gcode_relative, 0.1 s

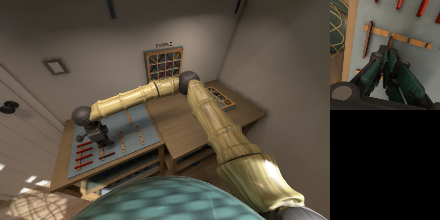R 479 298 881, 0 1 -100, 95 31 0, 5. Base. Camera 131 -7 1456, 71 -8 -70, -11 -99 0

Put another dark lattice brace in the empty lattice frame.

G91 G1 X6.9 Y-21.5 Z5.2 A0.0 B0.4 C-1.0 S0.0
